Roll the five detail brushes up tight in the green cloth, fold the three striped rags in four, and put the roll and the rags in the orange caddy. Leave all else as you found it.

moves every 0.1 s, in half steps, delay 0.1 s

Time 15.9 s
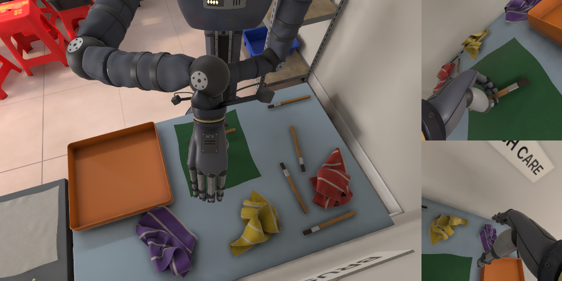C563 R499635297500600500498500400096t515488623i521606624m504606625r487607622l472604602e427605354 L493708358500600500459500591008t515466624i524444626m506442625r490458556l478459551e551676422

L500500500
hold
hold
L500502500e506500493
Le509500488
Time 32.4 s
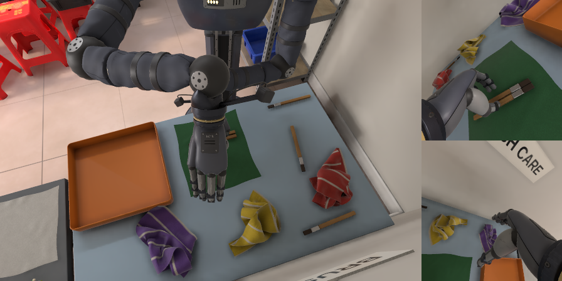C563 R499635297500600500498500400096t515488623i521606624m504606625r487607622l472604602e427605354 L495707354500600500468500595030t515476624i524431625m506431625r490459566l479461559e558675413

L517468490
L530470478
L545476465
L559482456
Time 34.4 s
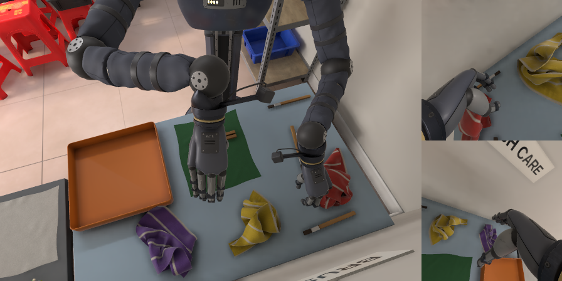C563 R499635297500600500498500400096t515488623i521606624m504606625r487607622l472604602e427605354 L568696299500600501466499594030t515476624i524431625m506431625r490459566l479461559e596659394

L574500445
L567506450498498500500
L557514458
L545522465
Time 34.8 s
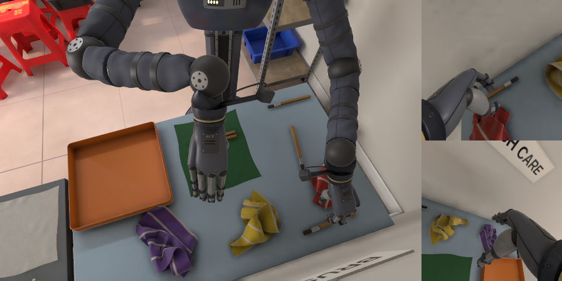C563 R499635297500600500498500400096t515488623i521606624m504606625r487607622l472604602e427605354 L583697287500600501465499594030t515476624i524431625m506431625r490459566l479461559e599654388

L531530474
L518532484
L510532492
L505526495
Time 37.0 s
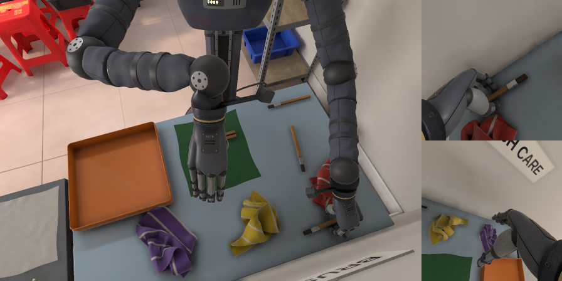C563 R499635297500600500498500400096t515488623i521606624m504606625r487607622l472604602e427605354 L590712281500600500465500594026t515474624i524433625m506433625r490459566l479461559e594653383

L500500500t500496500i500504500m500505500
Lt500496500m500505500
Lt500496500i500504500m500505500
Lt500496500i500504500m500505500
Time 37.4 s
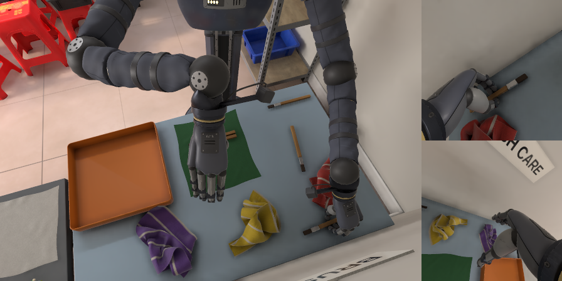C563 R499635297500600500498500400096t515488623i521606624m504606625r487607622l472604602e427605354 L590712281500600500465500594015t515469624i524437625m506439625r490459566l479461559e594653383

Lt499496500i500504500m500505500
Lt499500500i500504500m500501500
Li500504500
Lt500498499i500499500m500502499
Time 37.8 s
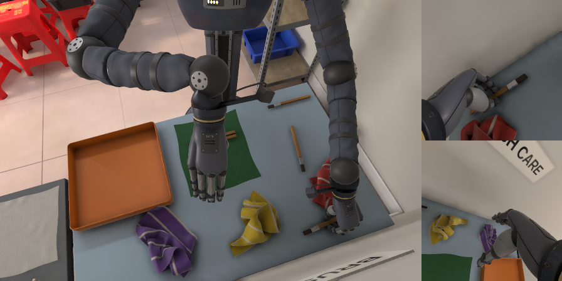C563 R499635297500600500498500400096t515488623i521606624m504606625r487607622l472604602e427605354 L590712281500600500465500594011t515468625i524441625m506442626r490459566l479461559e594653383

Lt501491498i500501499m500505498r500500499
Lt501487496i499503498m500507497r500500497l500500497
Lt501485496i499506498m499507497l501500497
Lm499508497r500500497
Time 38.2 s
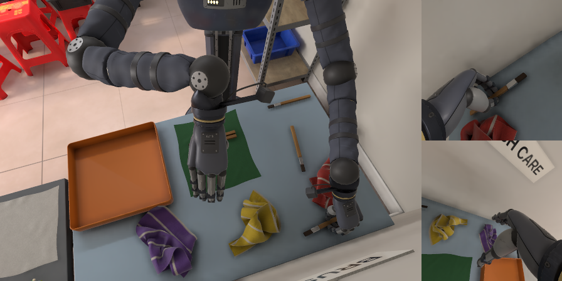C563 R499635297500600500498500400096t515488623i521606624m504606625r487607622l472604602e427605354 L590712281500600500465500594009t515466624i524441625m507442626r490459564l479461558e594653383

Lt501487496r500500497l501499498
Ll501500498
Lr500500497l500500498
Lr500500497l500500498
hold
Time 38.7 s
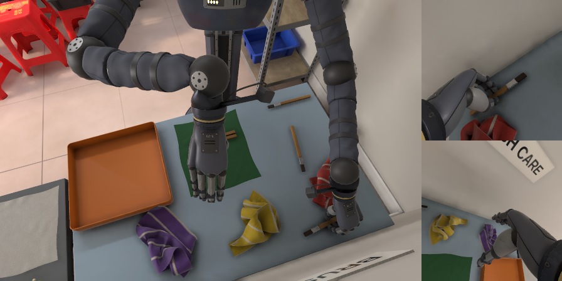C563 R499635297500600500498500400096t515488623i521606624m504606625r487607622l472604602e427605354 L590712281500600500465500594008t515465624i524441625m506443626r490459561l479461555e594653383

Lr500499497l500499498
hold
hold
Lt500487496r499499498l500499499
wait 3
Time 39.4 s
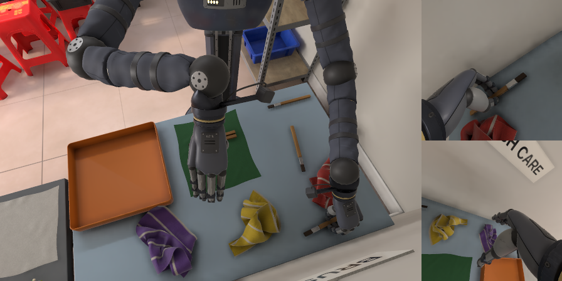C563 R499635297500600500498500400096t515488623i521606624m504606625r487607622l472604602e427605354 L590712281500600500465500594008t515465624i524441625m506443626r490458556l478459551e594653383

hold
L500496500
L500490502
L500482502
L497476503
L494464507
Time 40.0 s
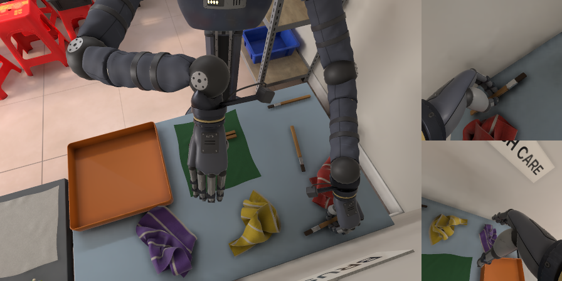C563 R499635297500600500498500400096t515488623i521606624m504606625r487607622l472604602e427605354 L590710281500600500465500594008t515465624i524441625m506443626r490458556l478459551e595653384

L491456510e519492504
L487448511
L482444516
L469450526
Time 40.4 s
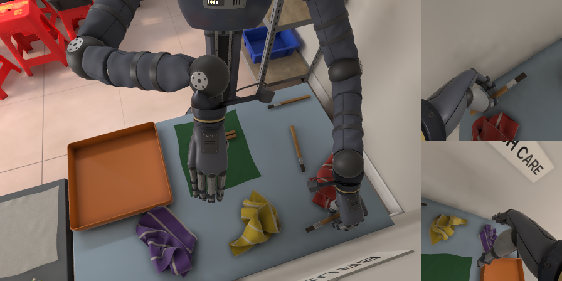C563 R499635297500600500498500400096t515488623i521606624m504606625r487607622l472604602e427605354 L588700283500600500465500594008t515465624i524441625m506443626r490458556l478459551e598652385

L462456532
L452468540
L442480548
L432490554
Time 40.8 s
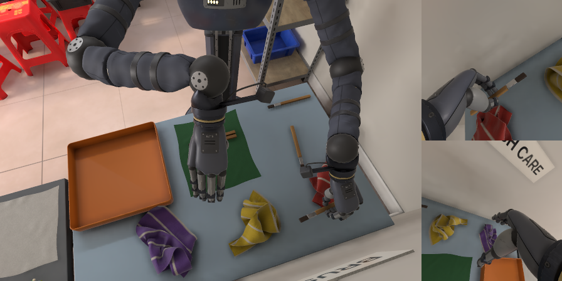C563 R499635297500600500498500400096t515488623i521606624m504606625r487607622l472604602e427605354 L580691290500600500465500594008t515465624i524441625m506443626r490458556l478459551e600653389

L430496556
L429500558
L429500558
L429500558502502500500e482520516
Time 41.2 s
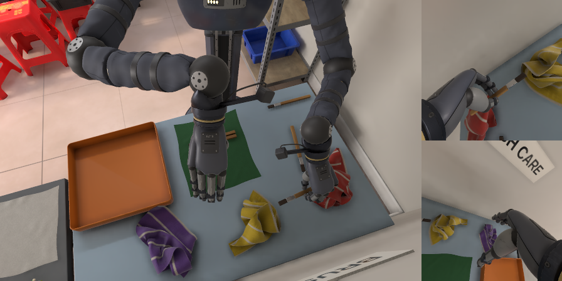C563 R499635297500600500498500400096t515488623i521606624m504606625r487607622l472604602e427605354 L565690302500600499465500594008t515465624i524441625m506443626r490458556l478459551e597659394

L429502560e480518514
L429502558
L429502558
L427502557
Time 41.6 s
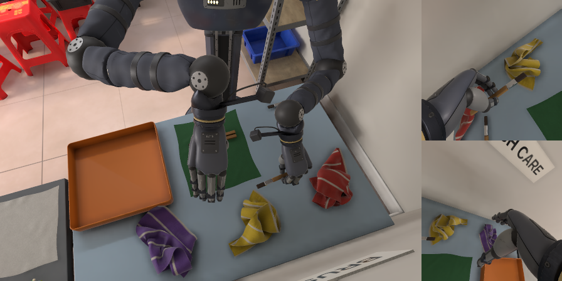C563 R499635297500600500498500400096t515488623i521606624m504606625r487607622l472604602e427605354 L550690315500600500466500594008t515465624i524441625m506443626r490458556l478459551e593663398

L428506555
L428510553500502500500
L428514555
L428516555e460516513
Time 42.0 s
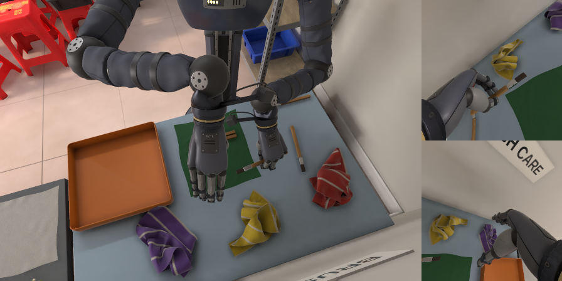C563 R499635297500600500498500400096t515488623i521606624m504606625r487607622l472604602e427605354 L534691327500600500466500594008t515465624i524441625m506443626r490458556l478459551e584668401

L428518553e458516513
L428518553e454516514
L428518553e451514517
L428518553e450512519
